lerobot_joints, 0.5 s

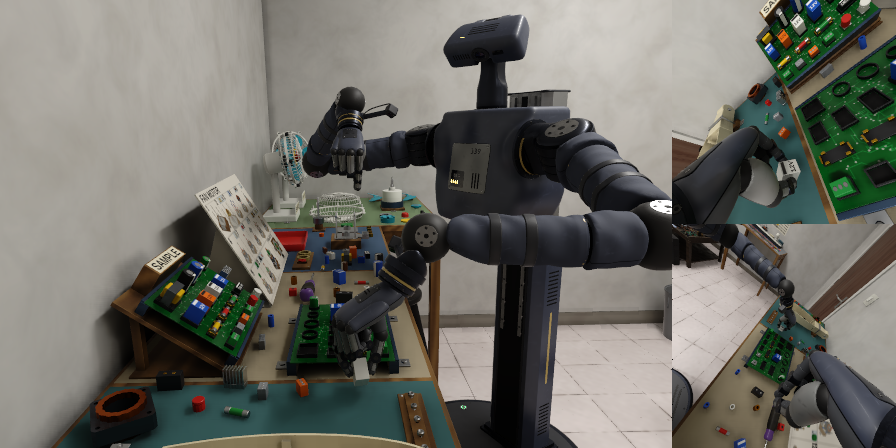R joints 75 47 -45 134 90 -88 27, 372 -98 262, 0 0 -100, 54 84 0, 0, tips 15 37 124, 19 48 125, 6 44 68, -10 41 60, -21 40 55. L joints 58 57 -66 100 54 -57 23, 590 273 40, 3 9 -100, -94 35 0, 7, tips 15 -31 124, 15 -63 125, 7 -44 63, -10 -41 57, -22 -41 52. Torso joints 637. Base. Camera 906 815 401, -45 -87 -21, -88 47 -3
{"right_j1.pos": 75.3, "right_j2.pos": 46.8, "right_j3.pos": -45.0, "right_j4.pos": 134.2, "right_j5.pos": 89.7, "right_j6.pos": -88.4, "right_j7.pos": 26.6, "right_grip.pos": 0, "right_thumb_x.pos": 14.8, "right_thumb_y.pos": 37.3, "right_thumb_z.pos": 123.5, "right_index_x.pos": 18.7, "right_index_y.pos": 48.4, "right_index_z.pos": 124.8, "right_middle_x.pos": 6.3, "right_middle_y.pos": 43.5, "right_middle_z.pos": 68.1, "right_ring_x.pos": -9.9, "right_ring_y.pos": 41.0, "right_ring_z.pos": 60.5, "right_little_x.pos": -21.1, "right_little_y.pos": 40.2, "right_little_z.pos": 54.7, "left_j1.pos": 58.3, "left_j2.pos": 56.6, "left_j3.pos": -65.8, "left_j4.pos": 100.2, "left_j5.pos": 54.3, "left_j6.pos": -57.4, "left_j7.pos": 23.3, "left_grip.pos": 7, "left_thumb_x.pos": 15.1, "left_thumb_y.pos": -31.3, "left_thumb_z.pos": 124.3, "left_index_x.pos": 15.5, "left_index_y.pos": -62.8, "left_index_z.pos": 125.4, "left_middle_x.pos": 6.7, "left_middle_y.pos": -44.1, "left_middle_z.pos": 63.3, "left_ring_x.pos": -9.6, "left_ring_y.pos": -41.1, "left_ring_z.pos": 57.1, "left_little_x.pos": -21.7, "left_little_y.pos": -41.3, "left_little_z.pos": 51.6, "t1.pos": 637.0, "forward.pos": 0.0, "left.pos": 0.0, "turn_left.pos": 0.0}

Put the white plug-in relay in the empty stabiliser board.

{"right_j1.pos": 75.3, "right_j2.pos": 46.8, "right_j3.pos": -45.0, "right_j4.pos": 134.2, "right_j5.pos": 89.7, "right_j6.pos": -88.4, "right_j7.pos": 26.5, "right_grip.pos": 0, "right_thumb_x.pos": 14.8, "right_thumb_y.pos": 41.2, "right_thumb_z.pos": 122.4, "right_index_x.pos": 17.8, "right_index_y.pos": 50.0, "right_index_z.pos": 124.9, "right_middle_x.pos": 6.3, "right_middle_y.pos": 43.5, "right_middle_z.pos": 68.0, "right_ring_x.pos": -10.0, "right_ring_y.pos": 41.0, "right_ring_z.pos": 60.4, "right_little_x.pos": -21.5, "right_little_y.pos": 40.2, "right_little_z.pos": 55.3, "left_j1.pos": 54.7, "left_j2.pos": 58.3, "left_j3.pos": -59.8, "left_j4.pos": 89.0, "left_j5.pos": 84.1, "left_j6.pos": -50.5, "left_j7.pos": 7.6, "left_grip.pos": 0, "left_thumb_x.pos": 15.8, "left_thumb_y.pos": -39.7, "left_thumb_z.pos": 122.0, "left_index_x.pos": 16.8, "left_index_y.pos": -53.9, "left_index_z.pos": 122.8, "left_middle_x.pos": 6.7, "left_middle_y.pos": -45.4, "left_middle_z.pos": 62.2, "left_ring_x.pos": -10.2, "left_ring_y.pos": -43.6, "left_ring_z.pos": 55.5, "left_little_x.pos": -21.5, "left_little_y.pos": -41.8, "left_little_z.pos": 51.0, "t1.pos": 636.9, "forward.pos": 0.0, "left.pos": 0.0, "turn_left.pos": 0.0}
